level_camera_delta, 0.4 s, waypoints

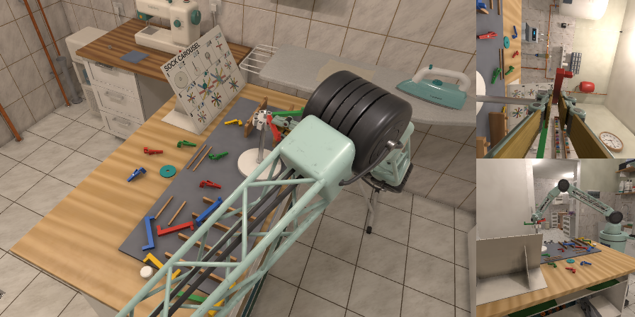R 146 630 760, -86 -4 52, 6 -100 2, 13. Base. Camera 1726, 2 72 70, 100 -3 0

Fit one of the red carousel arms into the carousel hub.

R500509500501500500488 B500500500
